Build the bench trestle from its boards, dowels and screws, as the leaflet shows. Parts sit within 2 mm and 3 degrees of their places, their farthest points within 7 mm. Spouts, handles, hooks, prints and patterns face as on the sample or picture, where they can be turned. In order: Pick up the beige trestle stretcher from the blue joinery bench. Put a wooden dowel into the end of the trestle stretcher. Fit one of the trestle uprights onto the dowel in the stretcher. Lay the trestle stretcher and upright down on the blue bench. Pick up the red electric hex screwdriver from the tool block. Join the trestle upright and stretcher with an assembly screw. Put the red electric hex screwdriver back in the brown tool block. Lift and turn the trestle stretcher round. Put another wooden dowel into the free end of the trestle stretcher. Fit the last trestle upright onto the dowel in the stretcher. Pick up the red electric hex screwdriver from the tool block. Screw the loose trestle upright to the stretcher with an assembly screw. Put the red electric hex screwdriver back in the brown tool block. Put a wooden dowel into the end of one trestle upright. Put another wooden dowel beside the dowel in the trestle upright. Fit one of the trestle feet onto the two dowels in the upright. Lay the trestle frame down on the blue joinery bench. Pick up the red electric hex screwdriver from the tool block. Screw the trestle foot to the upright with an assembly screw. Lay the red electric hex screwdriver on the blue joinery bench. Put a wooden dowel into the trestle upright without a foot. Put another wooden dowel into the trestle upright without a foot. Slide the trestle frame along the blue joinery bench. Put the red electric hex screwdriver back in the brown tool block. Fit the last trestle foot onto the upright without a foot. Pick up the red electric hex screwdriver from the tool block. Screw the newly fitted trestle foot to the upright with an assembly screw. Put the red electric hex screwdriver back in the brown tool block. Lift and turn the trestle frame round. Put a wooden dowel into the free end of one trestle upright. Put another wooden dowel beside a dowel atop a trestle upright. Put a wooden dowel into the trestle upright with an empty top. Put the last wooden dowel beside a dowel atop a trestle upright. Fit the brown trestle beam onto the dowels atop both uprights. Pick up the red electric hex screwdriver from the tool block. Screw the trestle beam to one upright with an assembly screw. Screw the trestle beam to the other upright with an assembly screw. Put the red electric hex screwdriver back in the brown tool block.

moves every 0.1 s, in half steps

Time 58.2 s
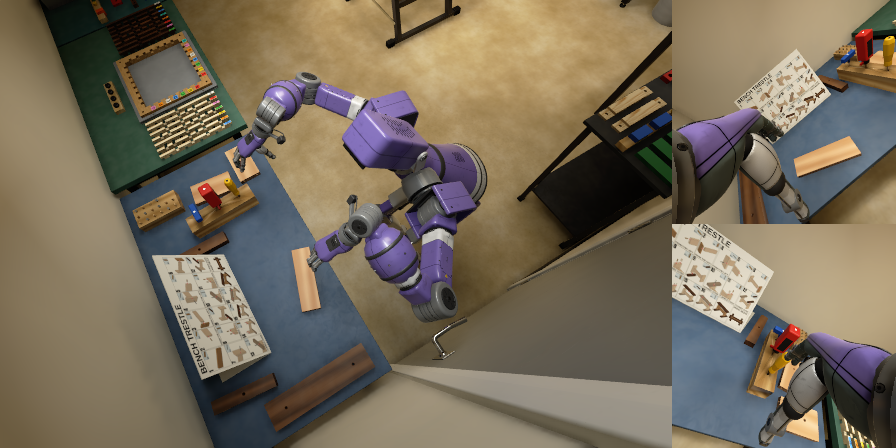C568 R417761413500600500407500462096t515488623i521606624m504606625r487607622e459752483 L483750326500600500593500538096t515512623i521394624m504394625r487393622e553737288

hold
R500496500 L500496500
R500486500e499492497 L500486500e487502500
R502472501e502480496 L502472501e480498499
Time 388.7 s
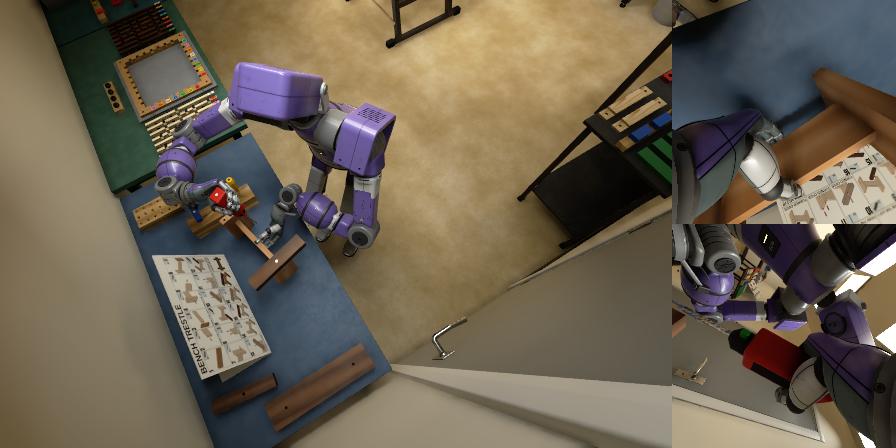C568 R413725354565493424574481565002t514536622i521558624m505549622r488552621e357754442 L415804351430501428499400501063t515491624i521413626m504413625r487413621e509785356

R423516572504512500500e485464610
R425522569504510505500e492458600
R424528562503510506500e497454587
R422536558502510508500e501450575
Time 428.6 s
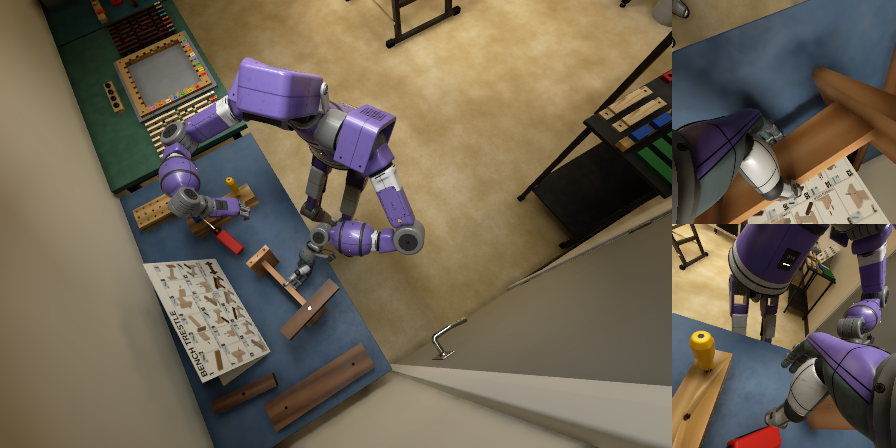C568 R395777371484599505595514527067t515506625i521588626m504588625r488588622e355743426 L443804313431500428498400501063t515490624i521412626m504412626r488412622e544762343

R488520480506466510500t500507500i500498500m500498500e508480455
R486522479505466512500t500499500i500501500m500499500e509476457
R486526479505466512500t500503500i500497500m500498500e511478458 Lt503448482r500509500
R484530478505466512500t500496500i500499500m500501500e513480459
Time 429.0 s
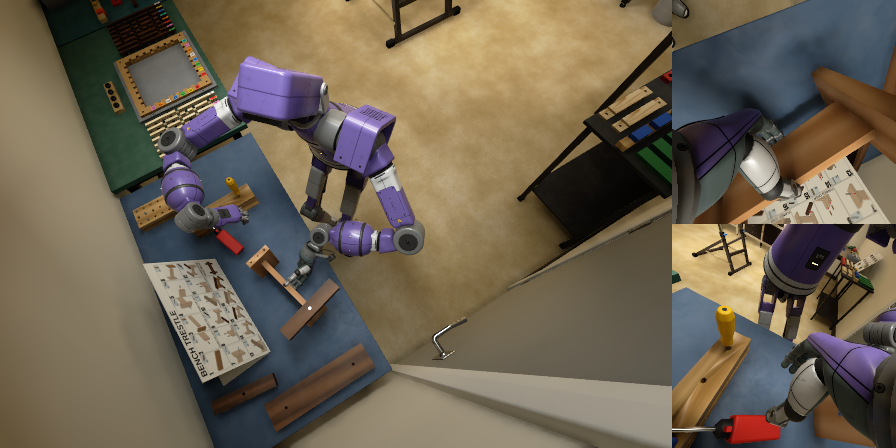C568 R391783366475597504584520551063t515509625i521587626m504586625r488588622e357738416 L443804313430500428498400501063t515490624i521412626m504412626r488412622e544762343

R482534479505466512500e514482460
R482538479505464512500m500501500e517484459
R483546480507466513500e519486460
R484556483507466513500e521486461
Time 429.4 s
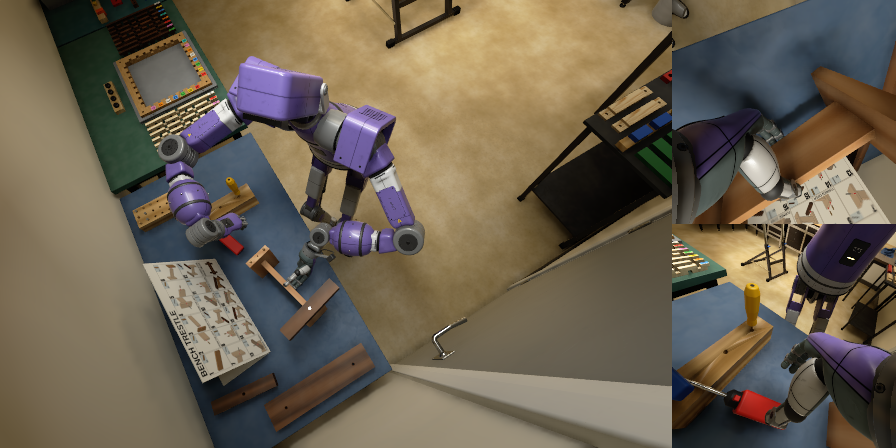C568 R387792361466594501566523571066t515506625i521587626m504588625r488588622e361735407 L443804313430500428498400501063t515490624i521412626m504412626r487412622e544763343

R485560485505468512500e521486464
R490556490502478508500e517492473
R497546496502490505500e513502484
R500526500
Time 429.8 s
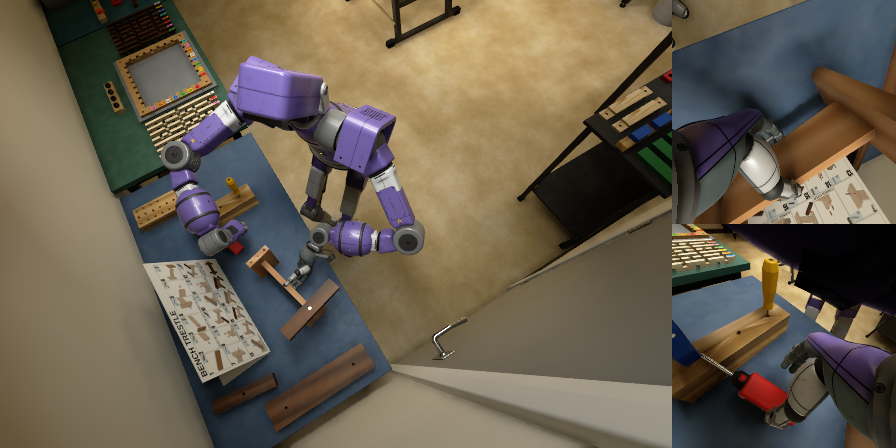C568 R385803359460592498554525580066t515506625i521587626m504588625r488588622e365734401 L443804313430500428498400501063t515490624i521412626m504412626r487412622e544762343

hold
hold
hold
R496516498
R492530498502502501500
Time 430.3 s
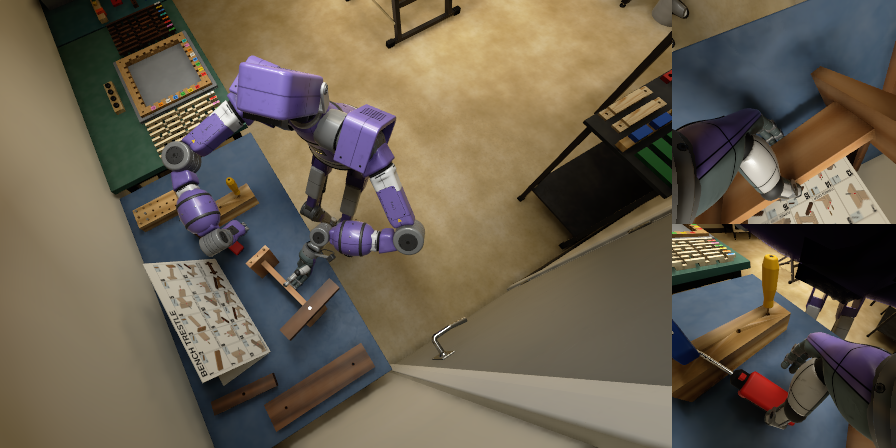C568 R384804359460592498554525580066t515506625i521587626m504588625r488588622e365735401 L443804313430500428498400501063t515490624i521412626m504412626r487412622e544762343

R491536500504502502500
R489534499
R488532501
R488530501
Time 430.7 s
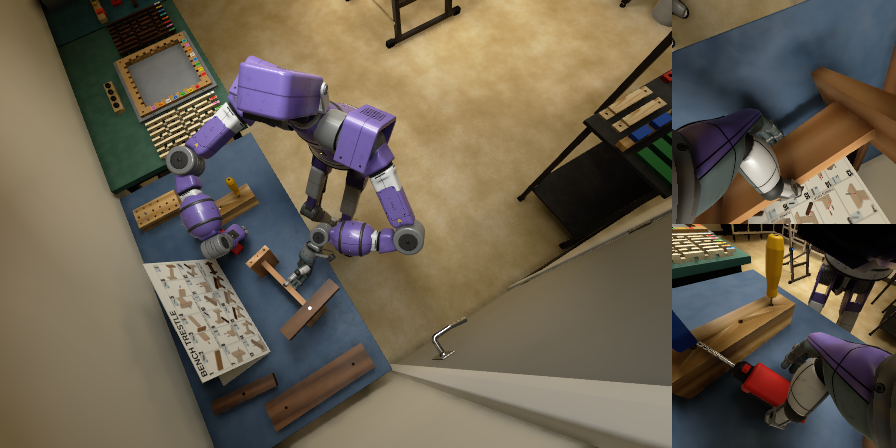C568 R382812359460592500555524580066t515506625i521587626m504588625r488588622e367738400 L443804313430500428498400501063t515490624i521412626m504412626r487412622e544762343

R488526501
R491522500
R495512502
hold
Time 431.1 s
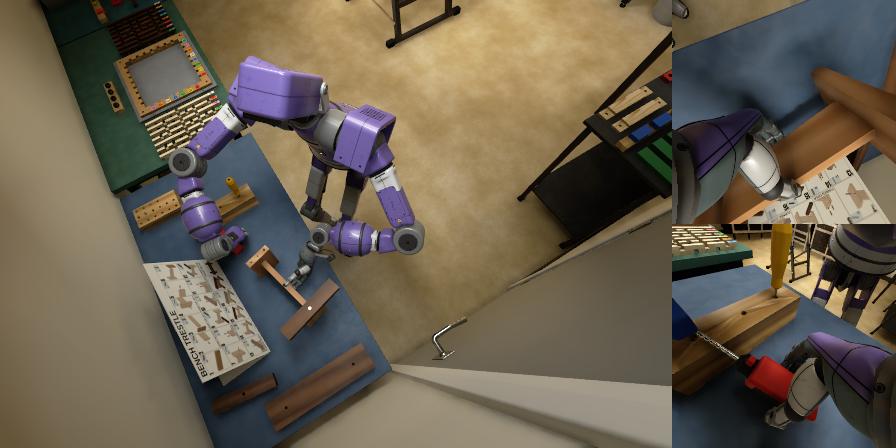C568 R380816359460592500555524580066t515506625i521587626m504588625r488588622e368741400 L443804313430500428498400501063t515490624i521412626m504412626r487412622e544762343

hold
R500500500t500501500i500499500m500497500r500497500
Rt500503500i500497500m500495500r500495500
Ri500496500m500495500r500495500
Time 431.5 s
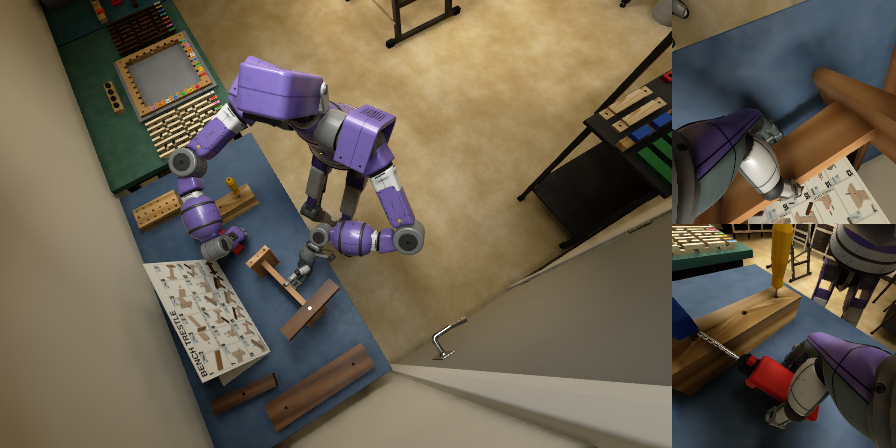C568 R380816359460592500555524580062t515508625i521585626m504584625r488584622e368741400 L443804313430500428498400501063t515490624i521412626m504412626r487412622e544762343

Rt500503500m500495500r500495500
Rt500503500i500496500m500495500r500495500
Rt500503500i500496500m500495500r500495500
Rt500503500i500496500m500495500r500495500
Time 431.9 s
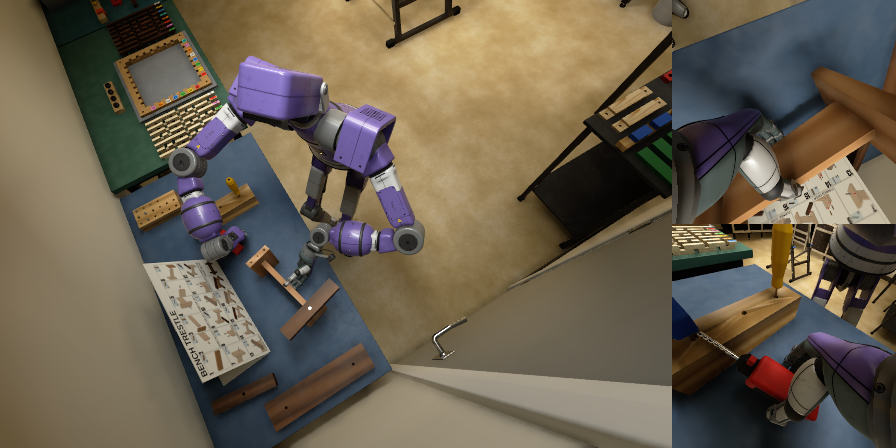C568 R380816359460592500555524580053t515511625i521580626m504578625r488579622e368741400 L443804313430500428498400501063t515490624i521412626m504412626r487412622e544762343

Rt500503500i500495500m500495500r500495500
Rt500504500i500495500m500495500r500495500
Rt500504500i500494500m500495500r500495500
Rt500504500i500494500m500500499r500495500
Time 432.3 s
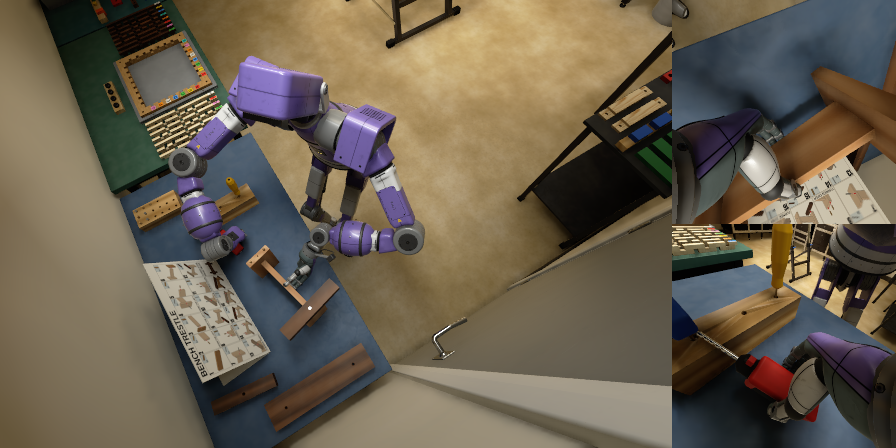C568 R380816359460592500555524580045t515515625i521575626m504574626r488573622e368741400 L443804313430500428498400501063t515490624i521412626m504412626r487412622e544762343

Rt500505500i500494500m500501500r500495500
Rt500501500i500498500m500499500r500495500
Rt501519496i500489497m500493499r500497499
Rt503537489i499479494m500488497r500494498
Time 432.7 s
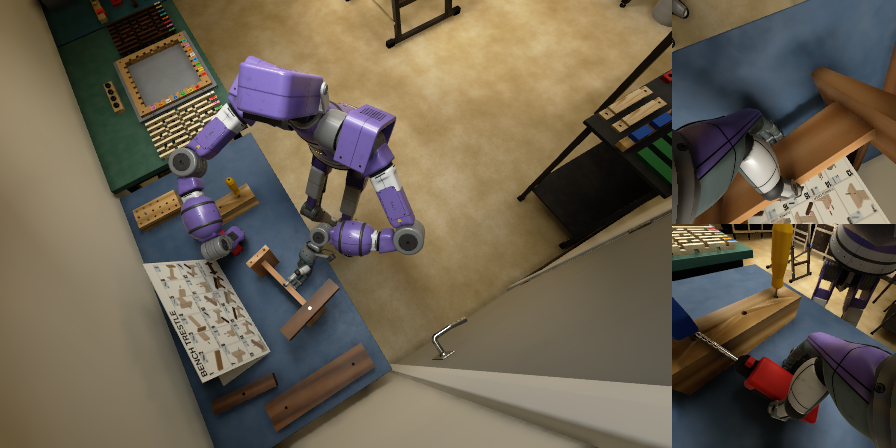C568 R380816359460592500555524580041t515516625i521572626m504572625r488570622e368741400 L443804313430500428498400501063t515490624i521412626m504412626r487412622e544762343

Rt505549480i499472490m501486495r500492498
Rr500493498
Rt505548479i499470489m501484494r501493498
Rm500484495r501492498
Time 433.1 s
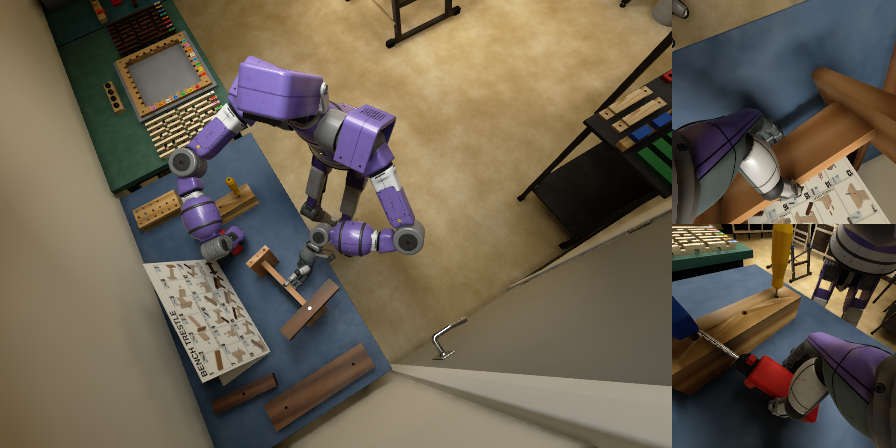C568 R380816359460592500555524580037t516519624i520571625m504571625r488570622e368741400 L443804313430500428498400501063t515490624i521412626m504412626r487412622e544762343

hold
hold
hold
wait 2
R511496497
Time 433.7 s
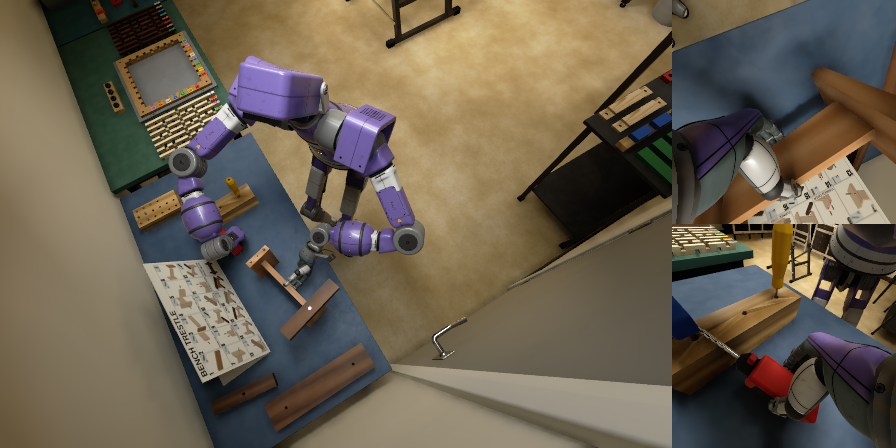C568 R380816359460592500555524580037t516519624i520571625m503571625r488570622e368741400 L443804313430500428498400501063t515490624i521412626m504412626r487412622e544762343

R523494494
R534492491t503547479
R537492490
R534482491
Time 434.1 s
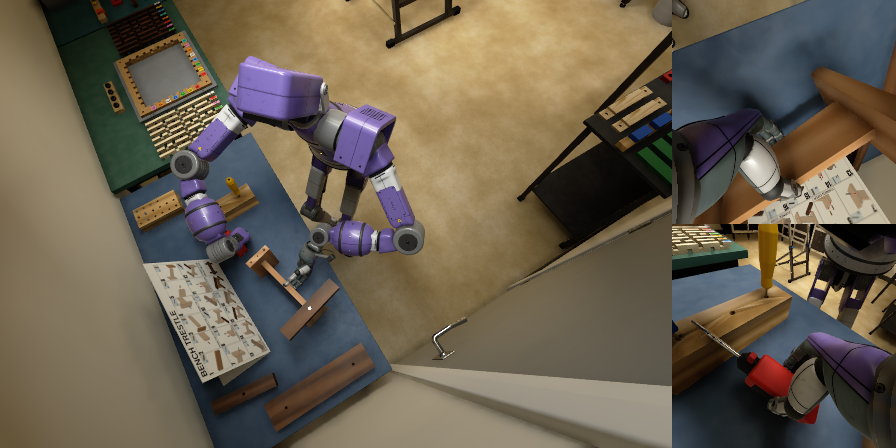C568 R386815357460592500555524580036t517520624i519571626m503571625r487569622e370741398 L443804313430500428498400501063t515490624i521412626m504412626r487412622e544762343

R526472493t501547480
R516454495
R507442499
R499436502498502499500 Lt504447482r500508499
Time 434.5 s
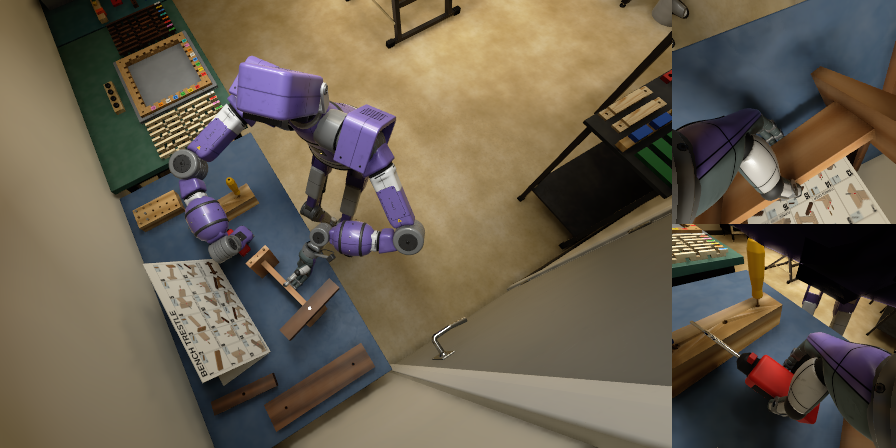C568 R390807356460592500555524580036t517520624i519571626m503571625r487569622e370737397 L443804313430500428498400501063t515490624i521412626m504412626r487412622e544762343

R496438503497502496500
R494444508490502488500t500547479
R490454515483502477500
R487460520478504473500
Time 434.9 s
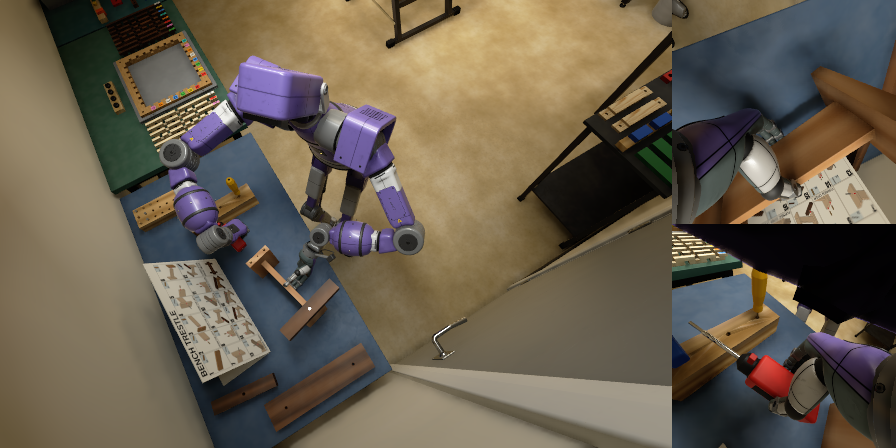C568 R389795357468595493558525578037t515520624i519571626m503571625r487570622e363732403 L443804313430500428498400501063t515490624i521412626m504412626r487412622e544762343

R486464522477504472500
R487466520476502473500
R485470519476502473500
R484472521477502472500
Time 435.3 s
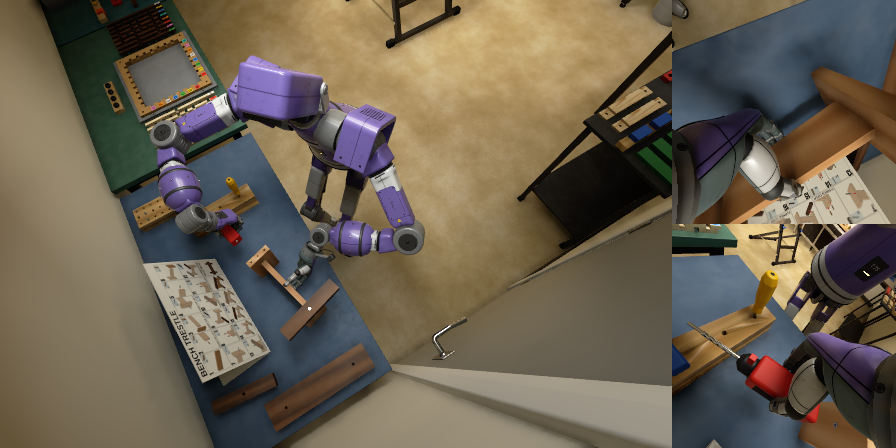C568 R387788361487596476565526571037t515520624i519571626m503571626r487570622e354730419 L443804313430500428498400501063t515490624i521412626m504412626r487412622e544762343

R483472523477502472500
R485474524476502473500
R485476524476500473500
R485476524476500473500
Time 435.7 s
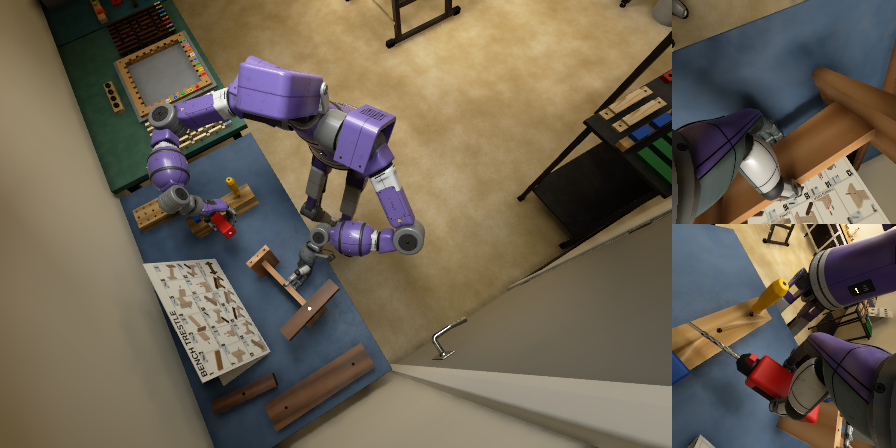C568 R384783365507591459571525566037t515520624i519571626m503571626r487570622e350730437 L443804313430500428498400501063t515490624i521412626m504412626r487412622e544762343

R483478523476500473500
R482478525477500472500t501546480m501484494
R484478526477500472500
R484478526476500473500
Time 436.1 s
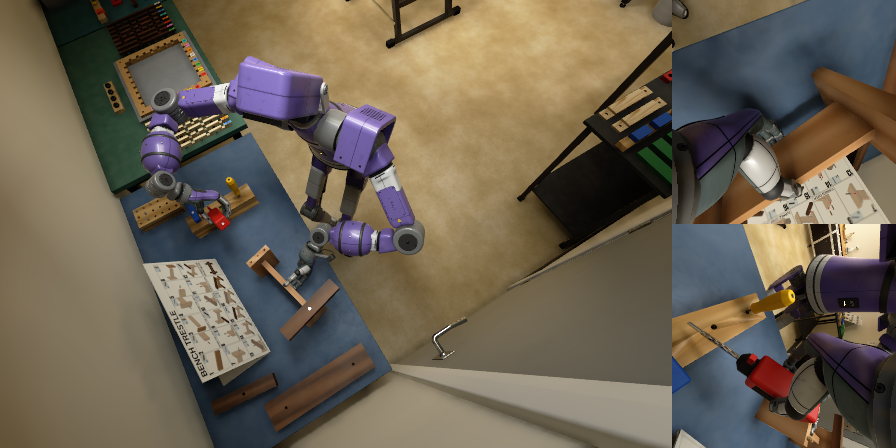C568 R382778369522581445575521562037t515520624i519571626m503571625r487570622e349730451 L443804313430500428498400501063t515490624i521412626m504412626r487412622e544762343

R484480526476500473500
R481480526476500473500 Lt503447482r501509499
R481480526476500473500
R483480527476498473500
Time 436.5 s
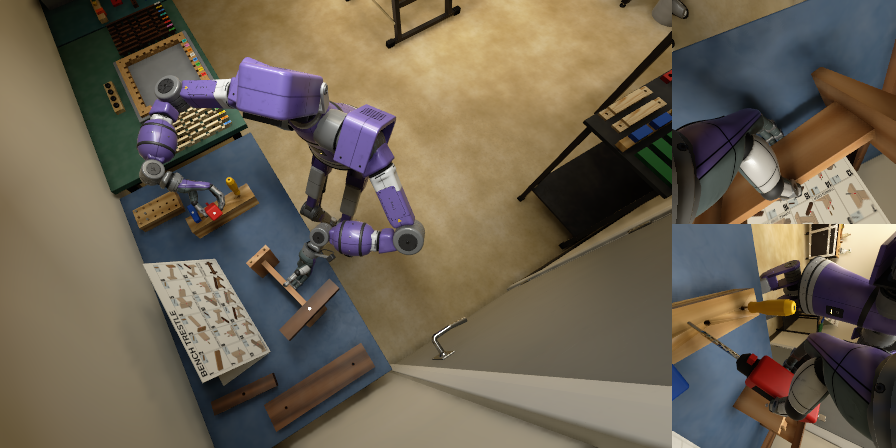C568 R378773374538561430580516558037t515520624i519571626m503571625r487570622e351729463 L443804313430500428498400501063t515490624i521412626m504412626r488412622e544762343

R484482530476498473500
R481480531474500473500t500546480
R481478531474500473500
R480478533476500473500
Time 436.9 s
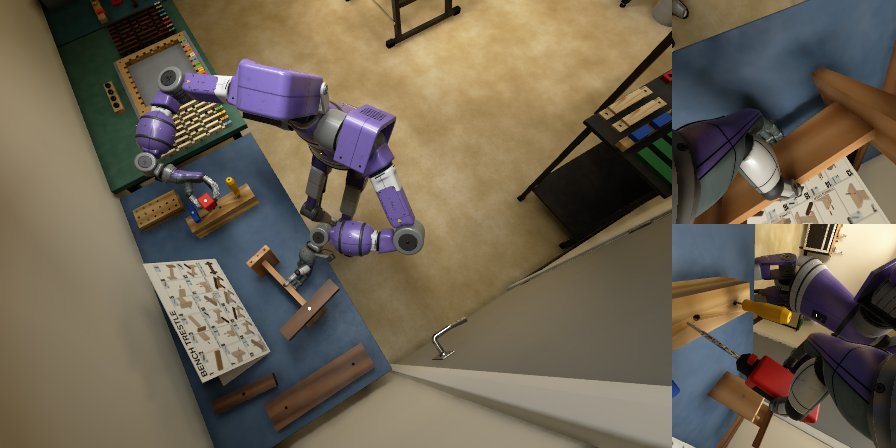C568 R375768380549538421582511556037t515519624i519571626m503571625r487570622e353728470 L443804313430500428498400501063t515490624i521412626m504412626r488412622e544762343

R480480533477500472500
R480480537477500472500
R481482540476502473500
R480490542476502476500
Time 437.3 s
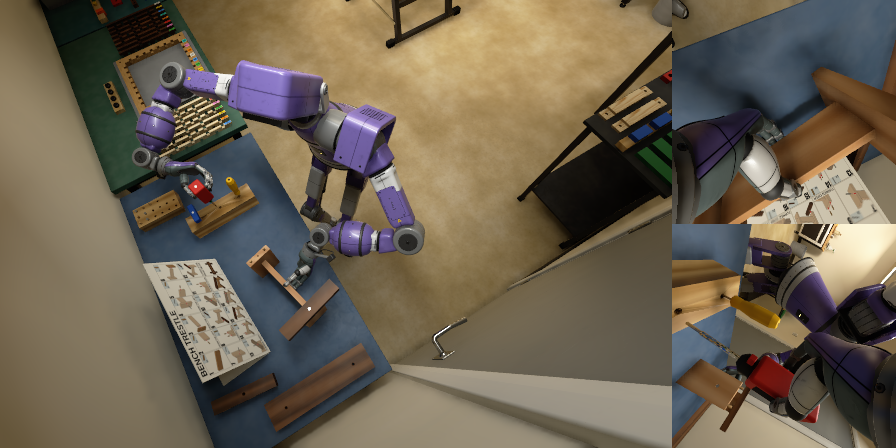C568 R370763388553512416584503554037t515519624i519571626m503571625r487570622e354727475 L443804313430500428498400501063t515490624i521412626m504412626r488412622e544762343

R484502539482502479500
R490520524489502487500
R498530508
R502522501
